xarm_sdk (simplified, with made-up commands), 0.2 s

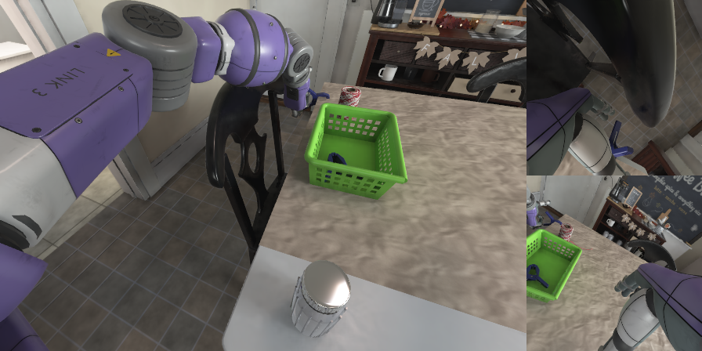R 520 -117 211, 0 0 -100, 100 0 0, 96, tips 15 -12 123, 21 106 124, 4 106 125, -13 107 122. L 873 284 28, 97 2 -24, 24 -8 97, 96, tips 15 13 123, 24 -106 124, 7 -106 126, -10 -40 66. Camera 251 43 311, 61 38 -70, 52 -85 0
right.set_servo_cartesian([520.4, -116.9, 211.2, 179.8, -0.1, 89.9])
right.set_gripper_position(850)
right.move_thumb(14.9, -12.0, 123.1)
right.move_index(21.1, 105.6, 124.2)
right.move_middle(3.9, 106.3, 125.3)
right.move_ring(-12.6, 106.7, 121.6)
left.set_servo_cartesian([872.7, 284.2, 28.1, 103.8, -4.6, 90.1])
left.set_gripper_position(850)
left.move_thumb(15.3, 12.5, 122.9)
left.move_index(23.7, -106.0, 124.2)
left.move_middle(6.6, -105.9, 125.7)
left.move_ring(-9.9, -40.4, 65.9)

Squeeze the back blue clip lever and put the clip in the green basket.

right.set_servo_cartesian([520.5, -116.9, 211.1, 179.9, -0.1, 89.9])
left.set_servo_cartesian([873.1, 283.5, 11.6, 105.6, -4.7, 90.5])
left.move_thumb(15.2, 12.7, 123.2)
left.move_index(23.6, -105.5, 124.5)
left.move_middle(6.6, -106.0, 125.7)
left.move_ring(-9.9, -40.4, 66.0)
